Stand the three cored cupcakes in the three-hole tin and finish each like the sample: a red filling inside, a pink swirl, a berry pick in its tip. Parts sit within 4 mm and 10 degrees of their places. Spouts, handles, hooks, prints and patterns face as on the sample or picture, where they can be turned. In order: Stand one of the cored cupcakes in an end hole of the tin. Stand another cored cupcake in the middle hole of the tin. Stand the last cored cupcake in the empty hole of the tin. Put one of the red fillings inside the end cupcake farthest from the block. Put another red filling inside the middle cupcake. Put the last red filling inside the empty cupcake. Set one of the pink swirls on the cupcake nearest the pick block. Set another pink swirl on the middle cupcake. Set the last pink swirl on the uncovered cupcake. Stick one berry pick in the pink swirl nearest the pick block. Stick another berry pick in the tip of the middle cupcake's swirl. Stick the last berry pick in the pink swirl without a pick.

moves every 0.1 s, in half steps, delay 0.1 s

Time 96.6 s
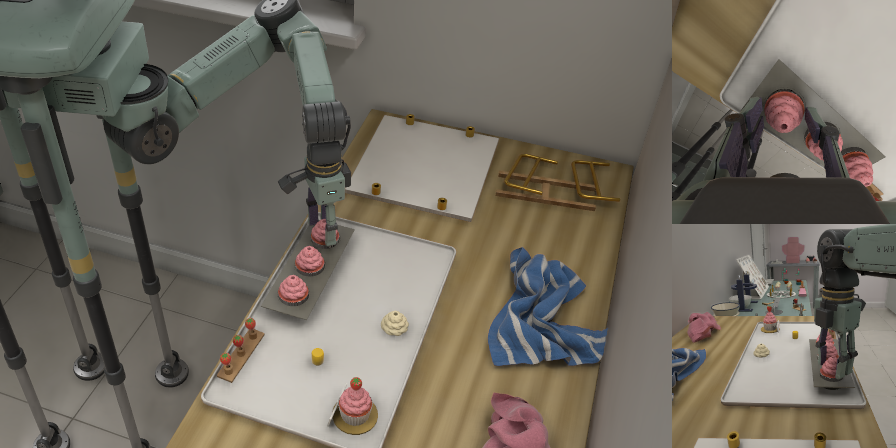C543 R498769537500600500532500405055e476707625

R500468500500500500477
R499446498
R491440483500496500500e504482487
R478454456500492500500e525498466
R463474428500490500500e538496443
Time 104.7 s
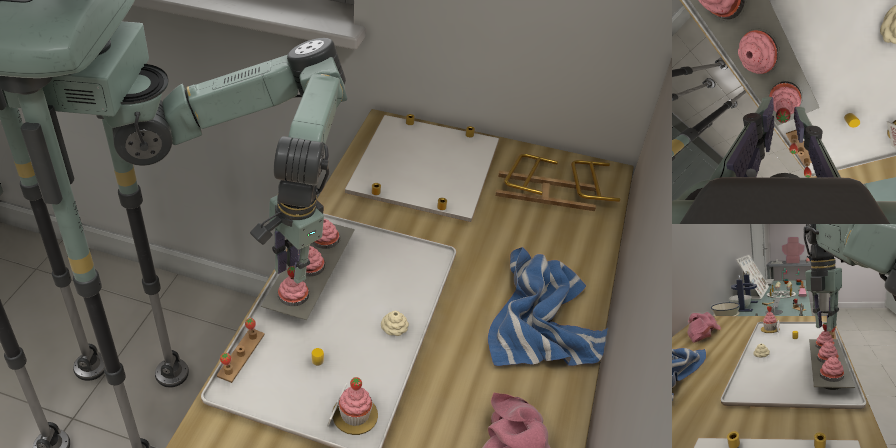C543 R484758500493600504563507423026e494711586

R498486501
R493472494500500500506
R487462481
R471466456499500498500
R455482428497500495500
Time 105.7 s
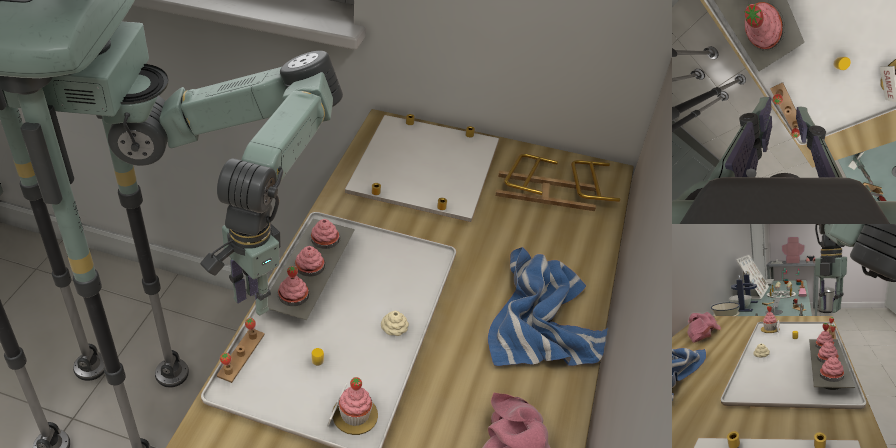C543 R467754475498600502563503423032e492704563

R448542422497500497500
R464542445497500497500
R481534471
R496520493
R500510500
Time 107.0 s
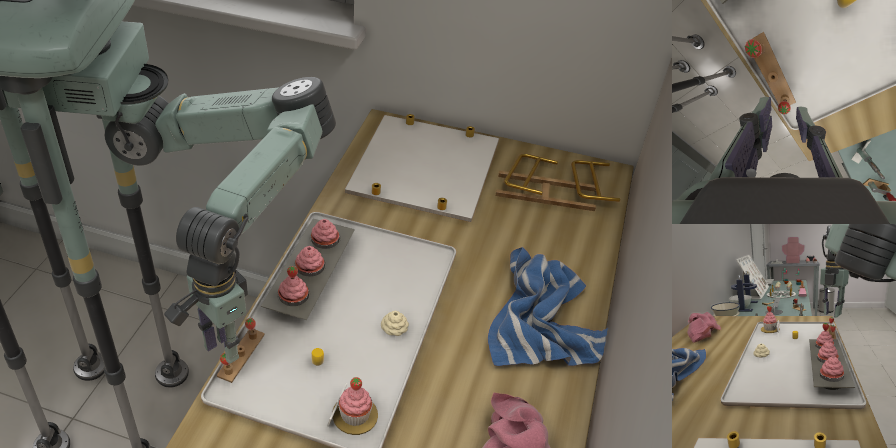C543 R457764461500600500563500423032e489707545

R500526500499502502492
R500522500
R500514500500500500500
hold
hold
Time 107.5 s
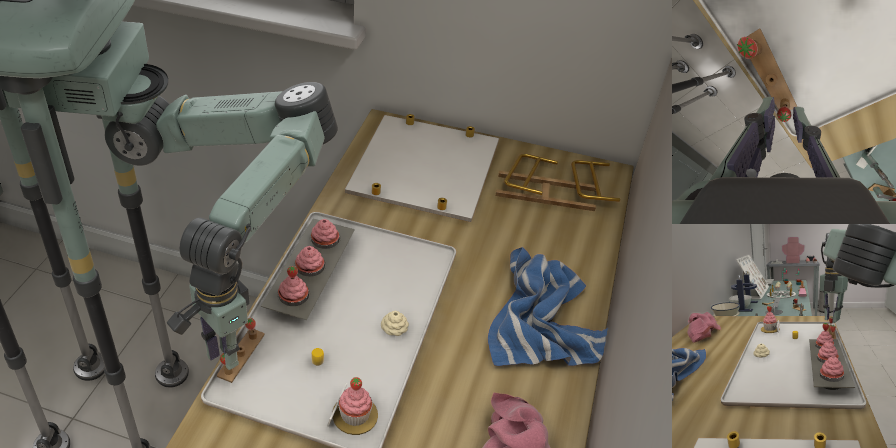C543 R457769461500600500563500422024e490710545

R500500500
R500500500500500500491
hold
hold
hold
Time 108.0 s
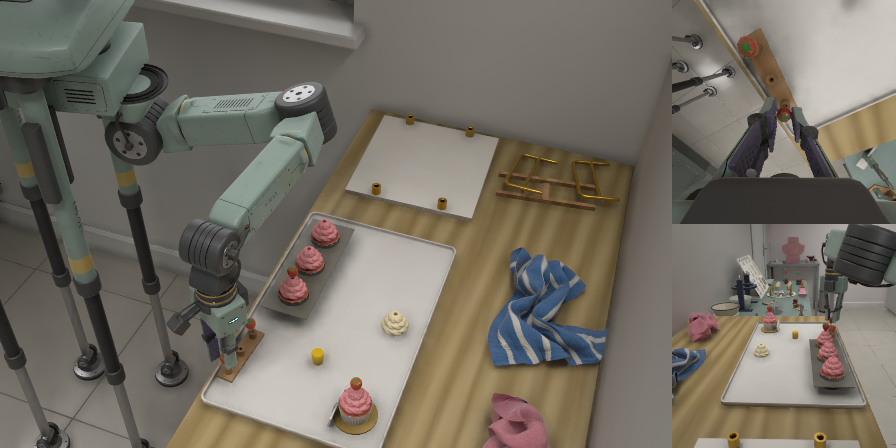C543 R457769461500600500563500422017e490709545

hold
hold
R500490500
R502476501
R504450507
R511428520
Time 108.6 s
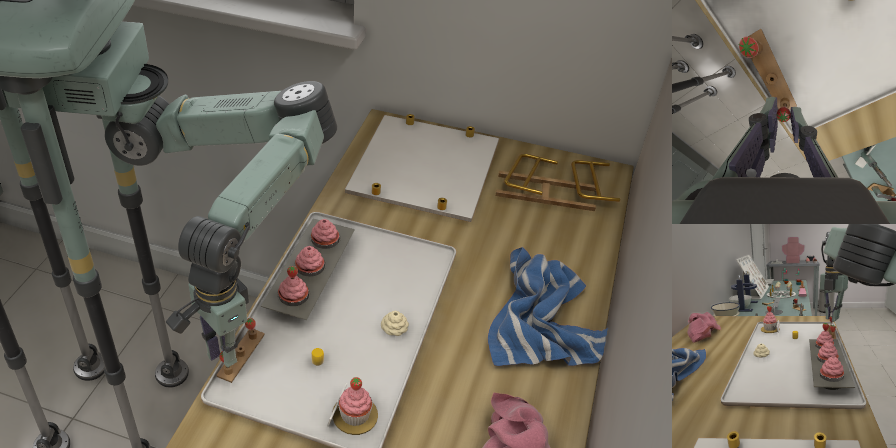C543 R457767461500600500563500422017e490709545

R524422545
R540428568
R549446586
R550460590
R553472595
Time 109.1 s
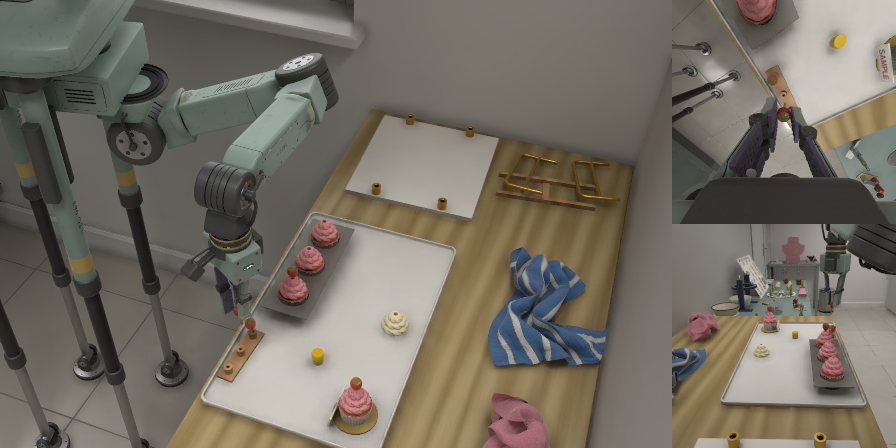C543 R465750473500600499563499422017e491701559

R556478598
R556486598
R557490601
R554498600
R556504600
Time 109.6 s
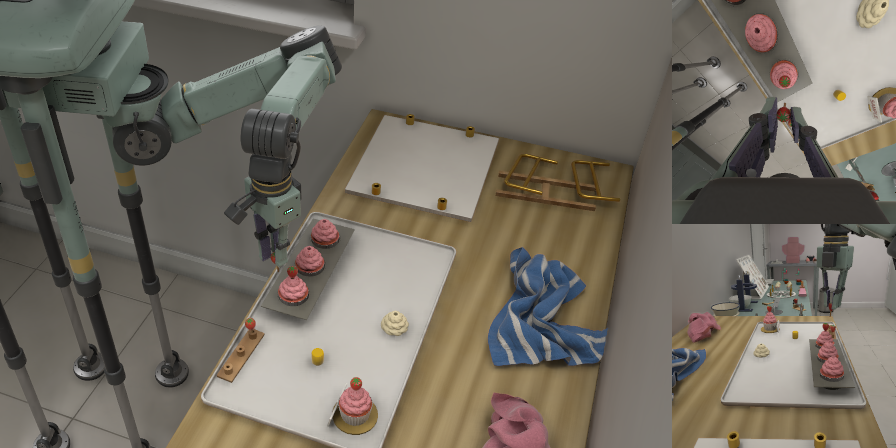C543 R479744498500600499563499422017e491703586

R550516590
R543524578e479518575
R526526545e479498548
R511520520e485488523
R501512502e494490507
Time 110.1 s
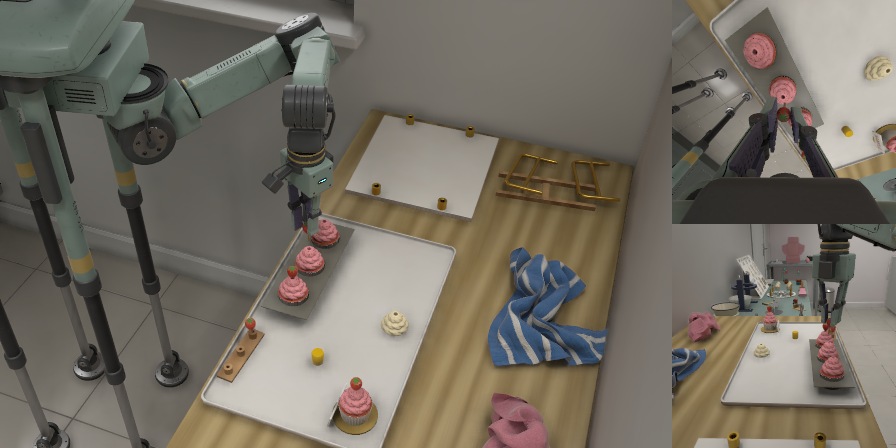C543 R491748518500600499563500422017e487708606

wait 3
R500500500
hold
hold
R501504498501500504500
R502508499501500511500
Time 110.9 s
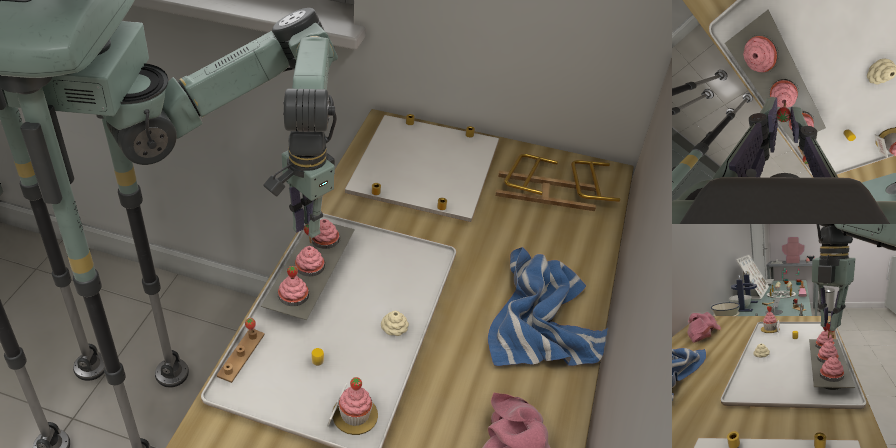C543 R491750519500600500563500422017e486707607

R502512499500500513500
R500516500502500509500
R500518500501500504500
R500520500
R500520500
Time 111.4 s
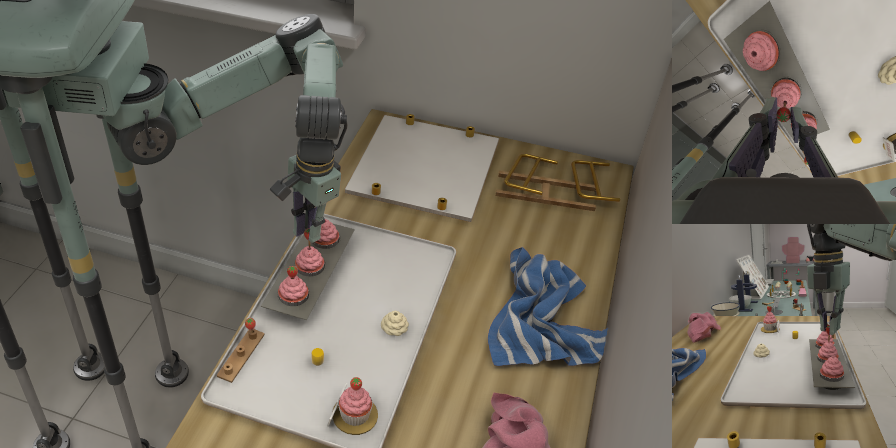C543 R491753518492600501563506422017e488710606

R500520500
R500518500
R500516500
R500510500
R500506500
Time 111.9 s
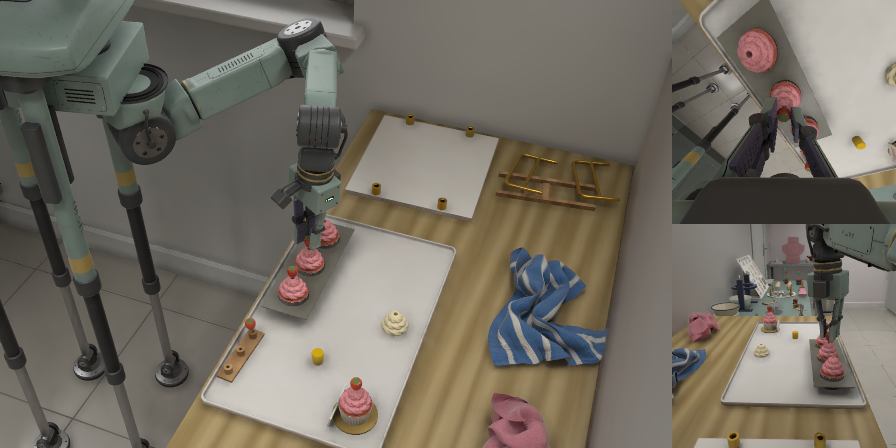C543 R491757518492600501563505422017e488712607

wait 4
R500502500
hold
R500504500
hold
R500504500
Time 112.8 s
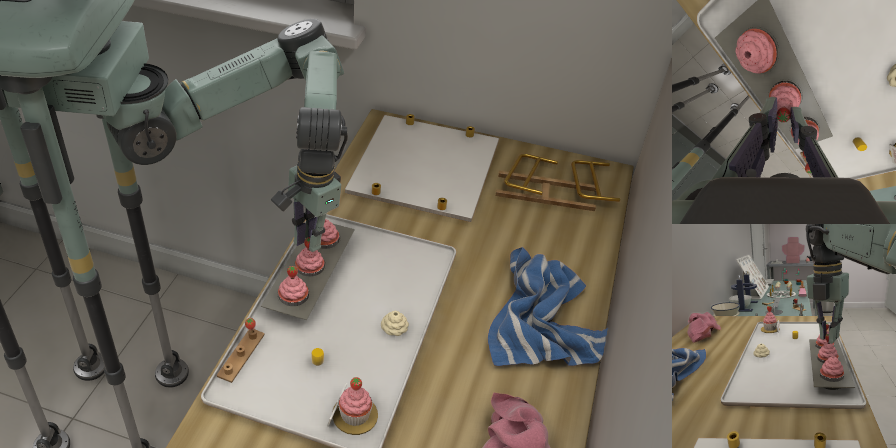C543 R491758518492600501563505422017e488712607

R500504500
hold
R500500500
hold
hold
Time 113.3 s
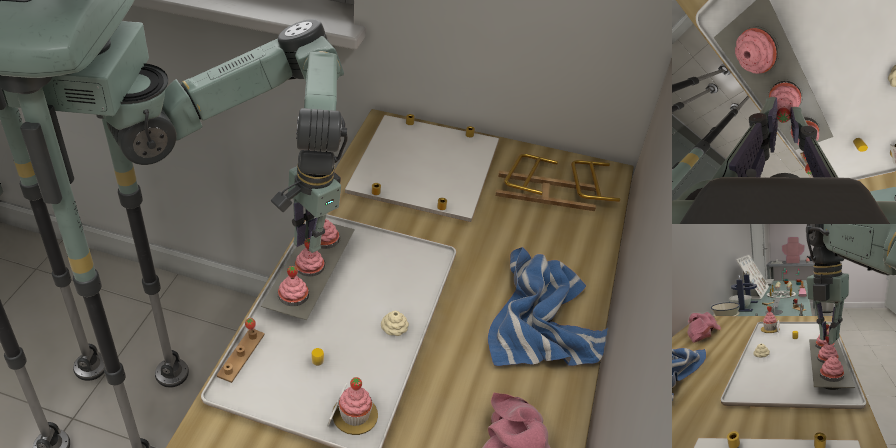C543 R491759518492600501563505422017e489712607

hold
hold
hold
R500500500500500500509
hold
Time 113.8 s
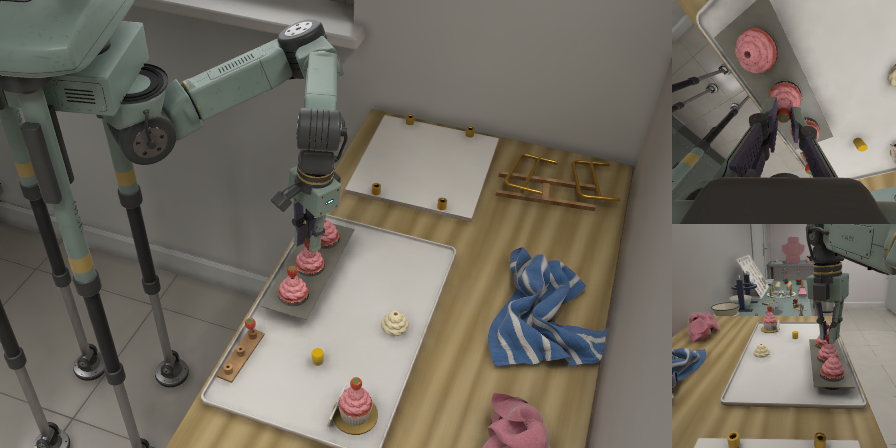C543 R491759518492600501563505422017e489712607

hold
hold
R500498500
R500488500
R499476498500500500506
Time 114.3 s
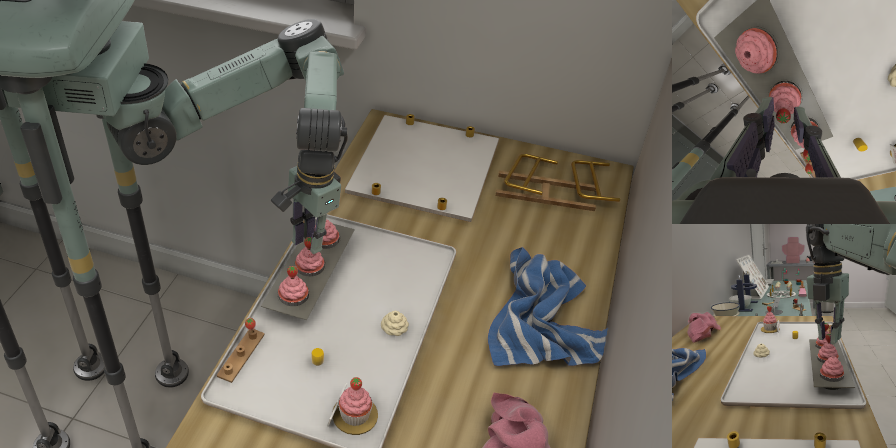C543 R491759518492600501563505422026e488712607

R493464488
R481460471
R465470442501500496500
R448488415
R441504405500500494500
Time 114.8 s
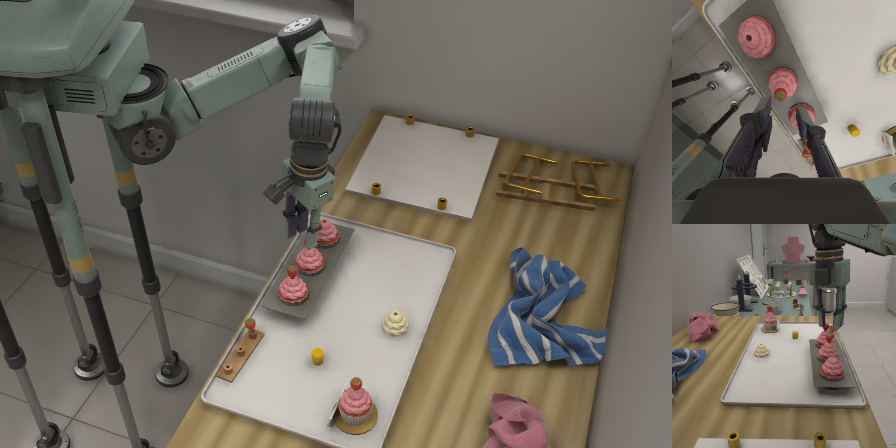C543 R488751512493600501563505422032e489707600

R438514402
R438522402498500493500
R443532406
R449542418497500495500
R461548436
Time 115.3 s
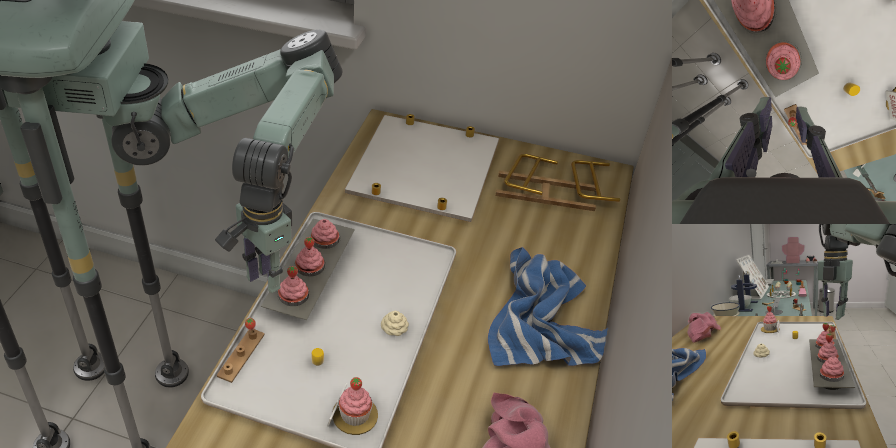C543 R472755488498600501563502422032e492702575

R477542464499500498500
R491528487
R498514499
hold
R502502501
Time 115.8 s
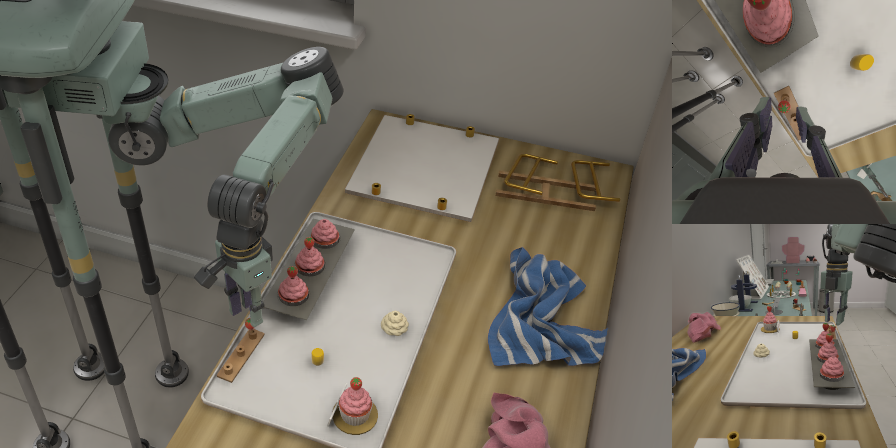C543 R466763479500600501563501422032e492704565

hold
hold
hold
R500506500
R500514500
R500522500
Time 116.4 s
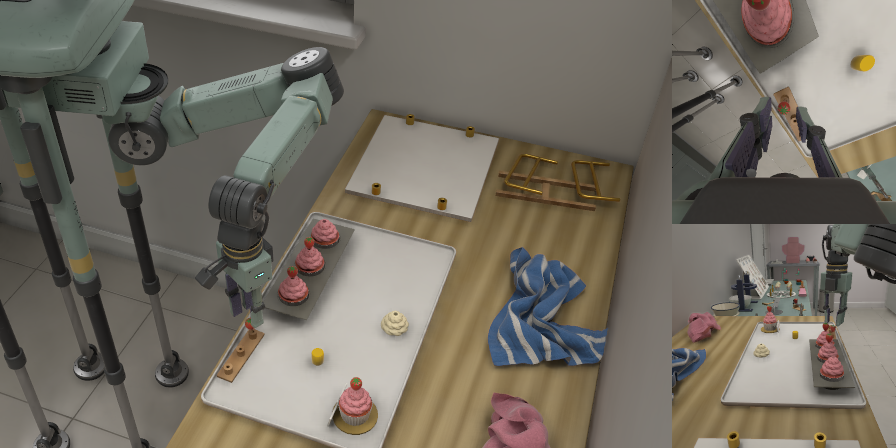C543 R466764480500600500563500422032e493704566

R500524500500500500492
R500520500
R500514500
hold
R500502500
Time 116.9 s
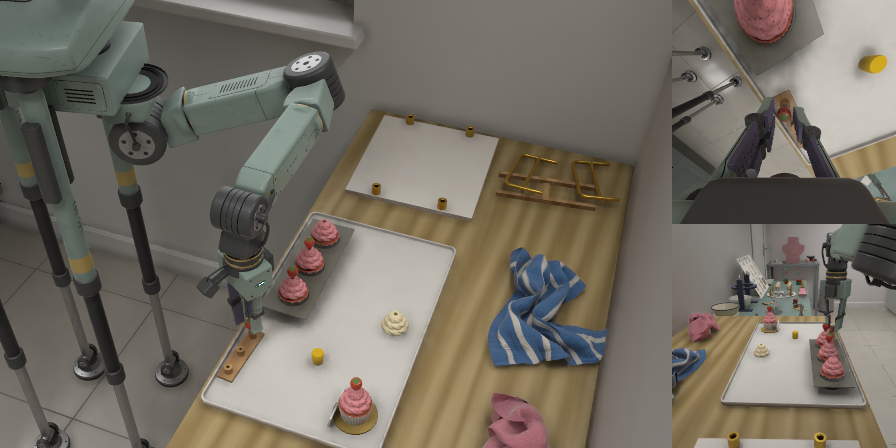C543 R466769480500600501563500422024e493707565

R500500500500500500492
hold
hold
hold
hold
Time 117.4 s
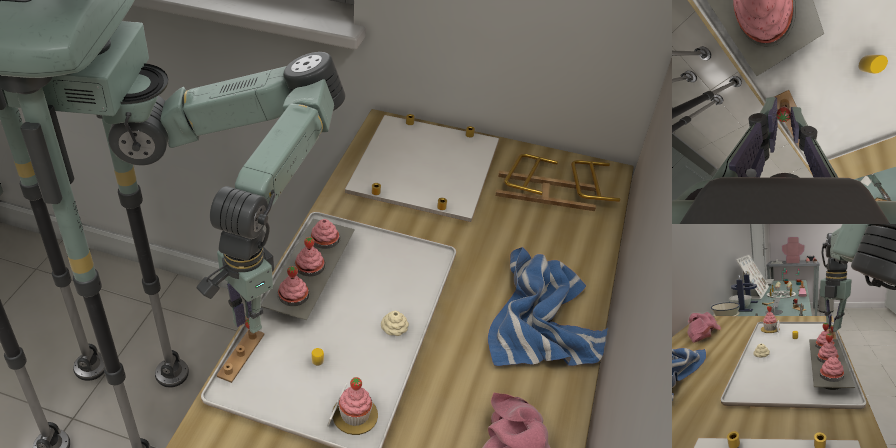C543 R466769480500600501563500422017e493707565

hold
R500490500
R500476500
R503446505
R508422515e501498517
R521414540e502502540
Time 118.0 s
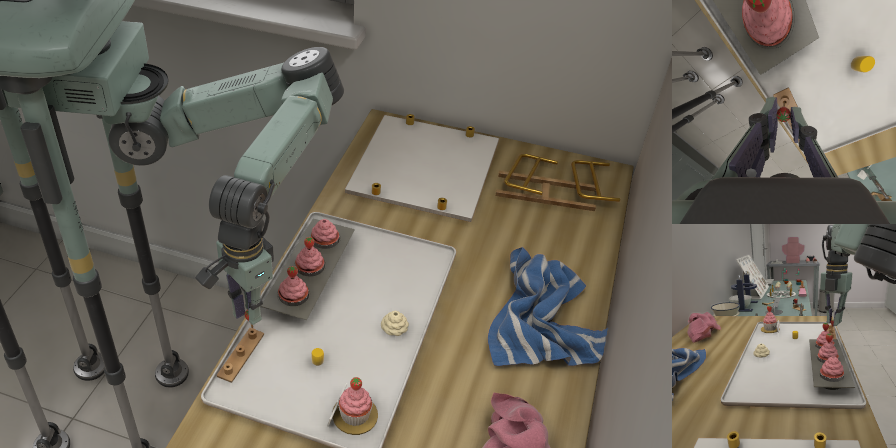C543 R466762480500600500563500422017e493704566

R533422562e499496565
R544438582500500500500
R549450594
R554468600e481494605
R554480600e476498601
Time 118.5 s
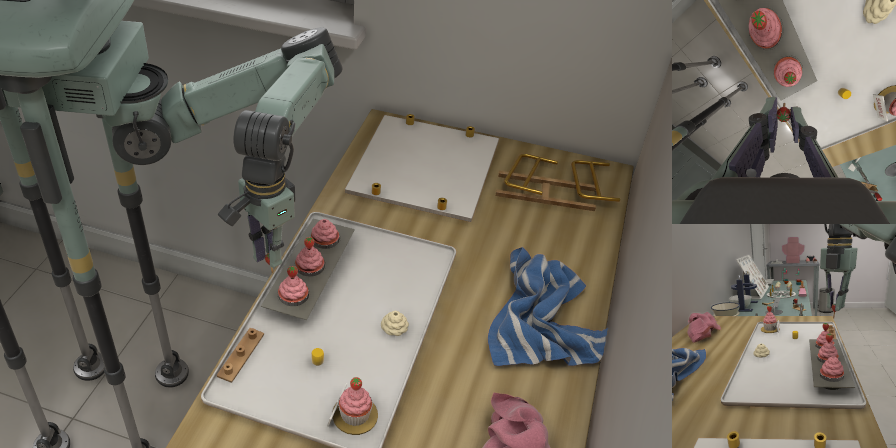C543 R476745498500600499563499422017e492704583

R554488604
R554494604
R555504602
R554514600e461514588
R550524592e449494585
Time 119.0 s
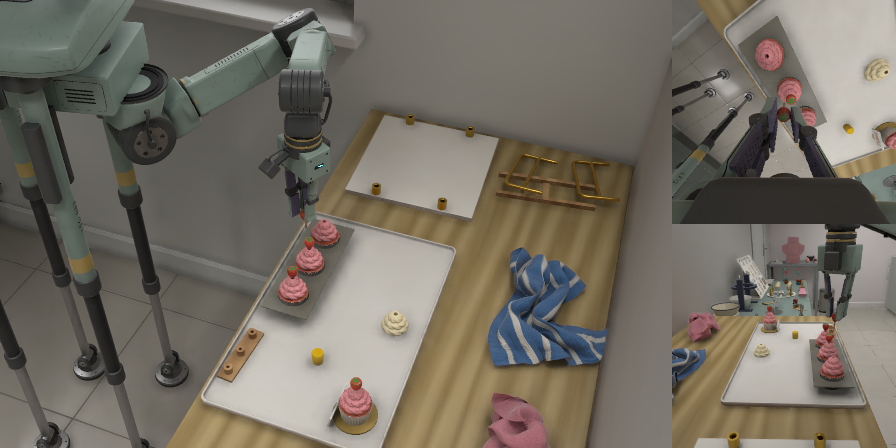C543 R491743524500600499563500422017e486707608

R540528577e452490569
R525528547
R511524518
hold
R500506500
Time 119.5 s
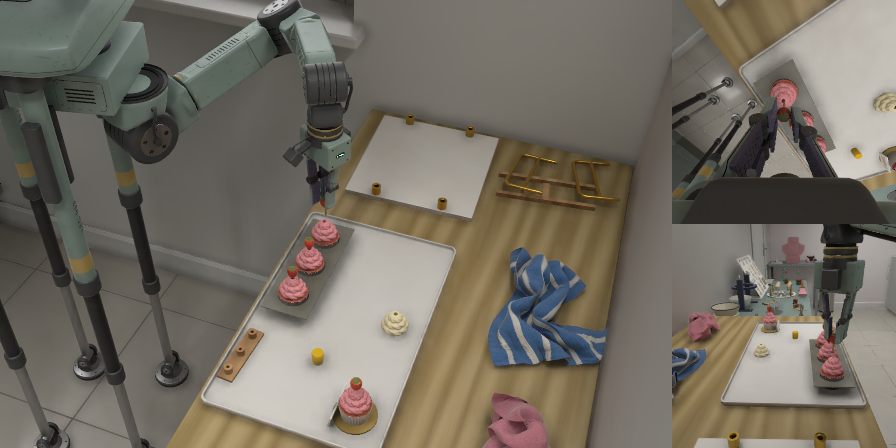C543 R498750537500600500563500422017e478708623

hold
hold
hold
R500502500499500504500
R500506500500500508500
R500512500500500508500
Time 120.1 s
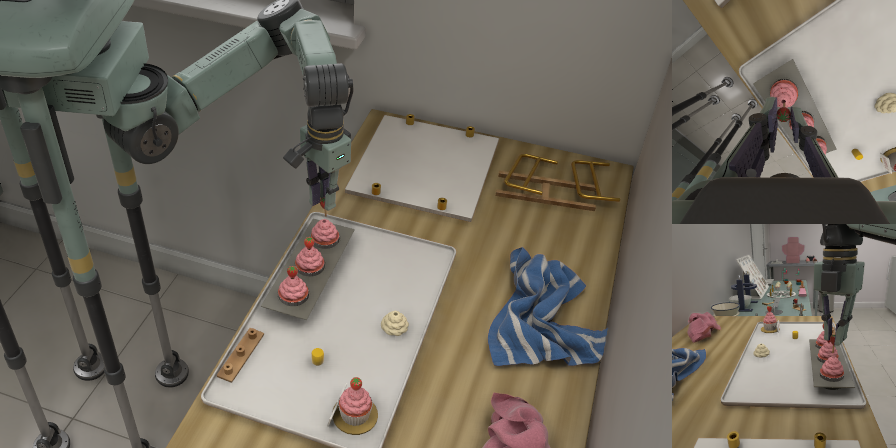C543 R498750537498600500563501422017e478709623

R500516500500500506500
R500518500
R500520500
R500522500
R500520500
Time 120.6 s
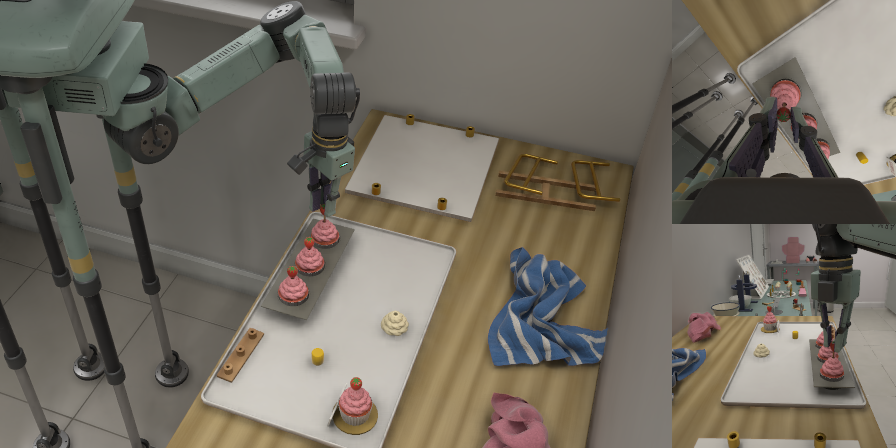C543 R498755537495600500563503422017e479711623

R498518499
R500514500
R500510500
hold
R500504500
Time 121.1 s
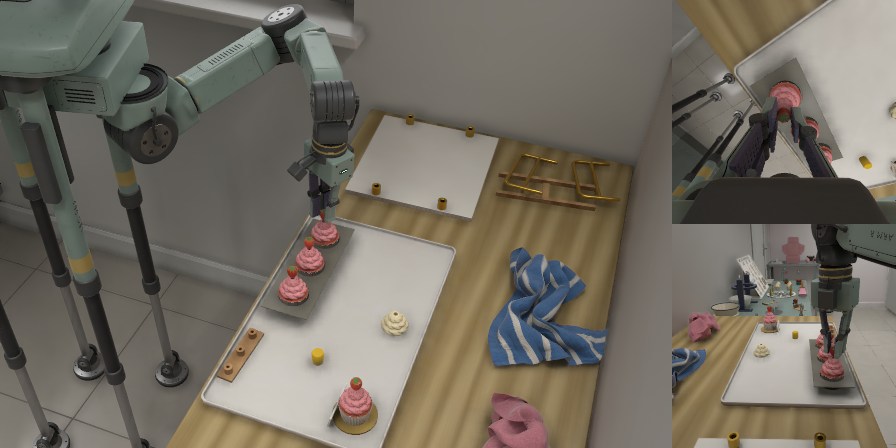C543 R498758537495600500563503422017e479713623

hold
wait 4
R500502500
R500504500
hold
R500504500
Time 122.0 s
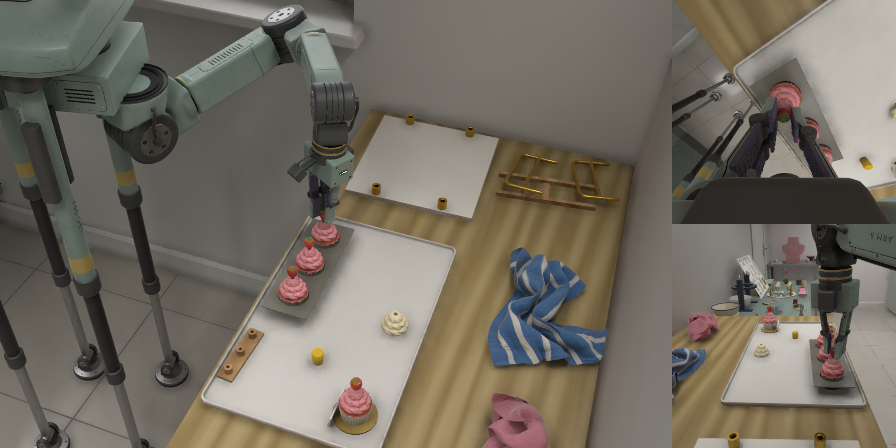C543 R498759537495600500563503422017e479714624

hold
hold
hold
R500502500500500500509
hold
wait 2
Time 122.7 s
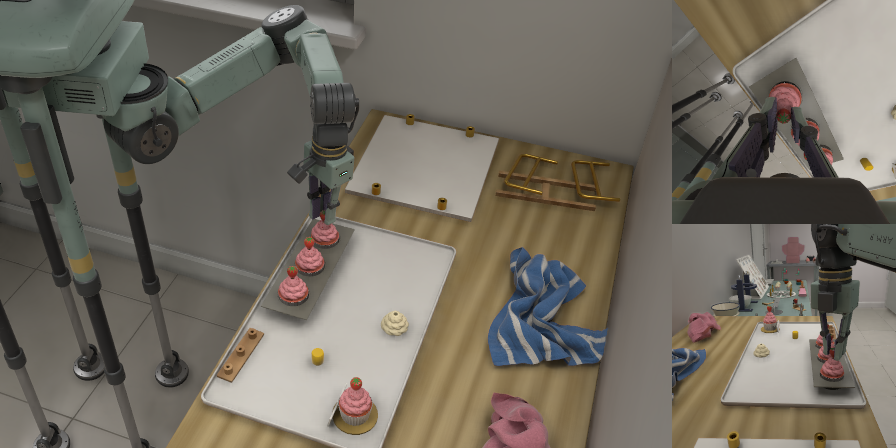C543 R498759537495600500563503422021e479714624

hold
hold
R500494500
R500484500
R500458500501500498534
R498428501
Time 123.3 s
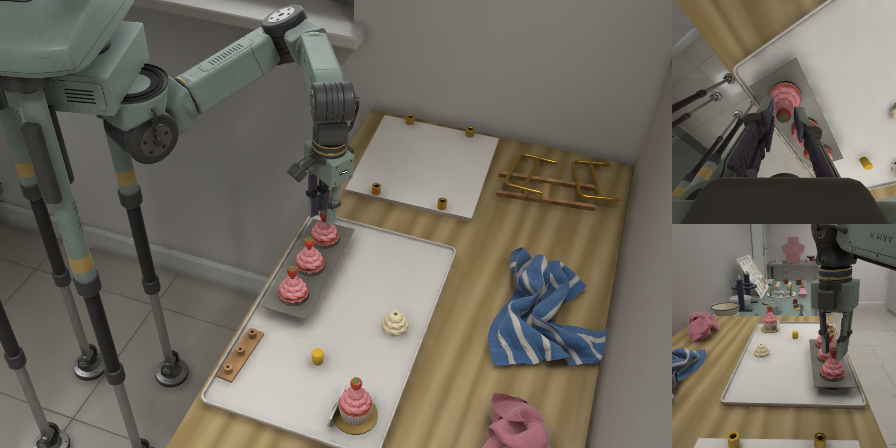C543 R498758537494600500563503422026e479713623

R484408504499500496500
R465410512500500494500
R451432517500500494500
R451464517501500496500
R463488512
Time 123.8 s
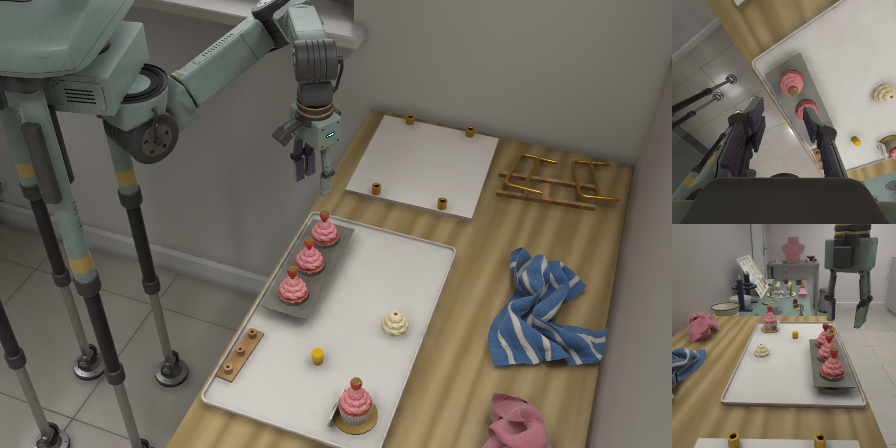C543 R492738539499600499563500422055e475703624

R477498508
R488500505500500500500
hold
R500500500
hold
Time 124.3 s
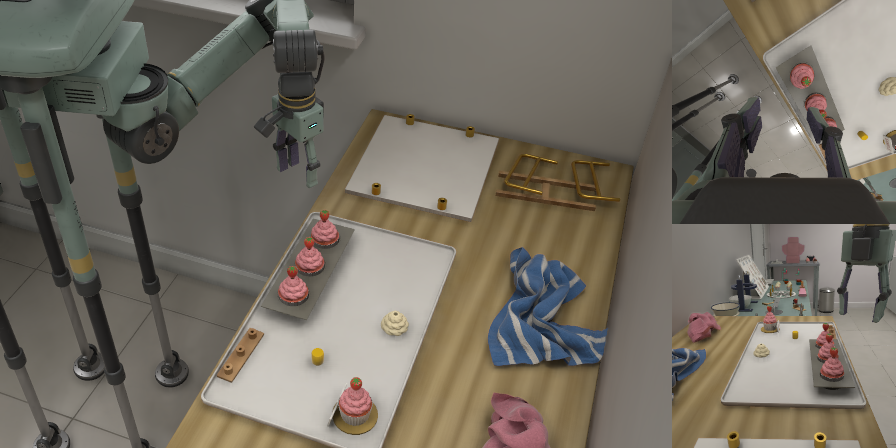C543 R486737541500600500563500422060e472702627

hold
hold
hold
hold
hold
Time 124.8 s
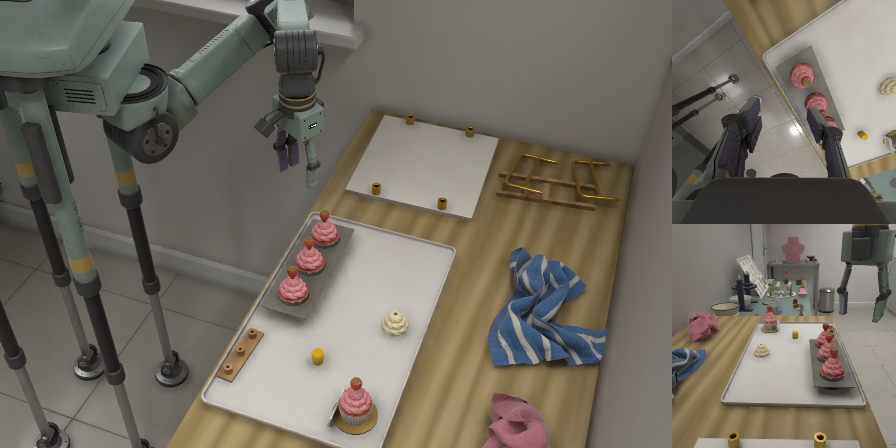C543 R486737541500600500563500422060e472702627

hold
hold
hold
hold
hold
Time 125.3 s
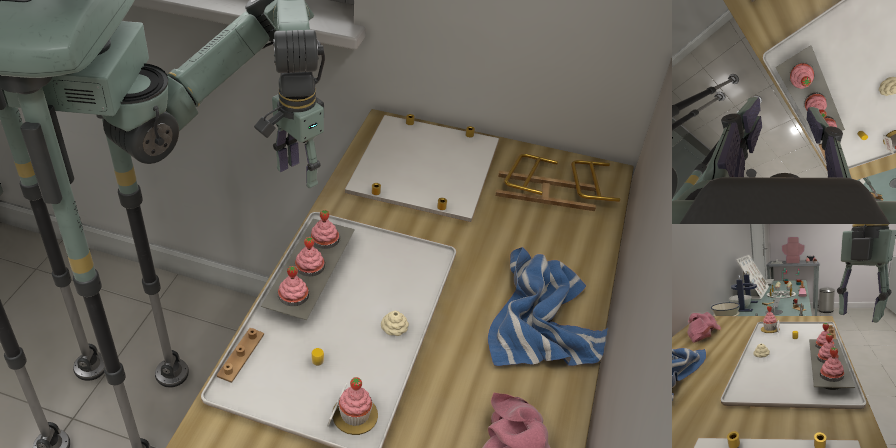C543 R486737541500600500563500422060e472702627

done
